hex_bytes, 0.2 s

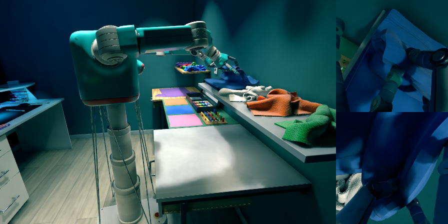R 370 120 1031, 79 61 8, 62 -78 -11, 4, tips 0 5 120, 83 0 119, 0 23 121, -75 0 122. L 350 126 1218, 79 61 7, 62 -78 -11, 1, tips 0 29 123, 75 0 122, 0 14 117, -75 0 122. Base. Camera 1298, -1 33 94, 100 3 0

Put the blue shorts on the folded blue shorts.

7DB7427E08837D4813FFF8008008008008008008008008008008008007DC7397D789C7E27FDFFF800800800800800800800800800800800800800800800
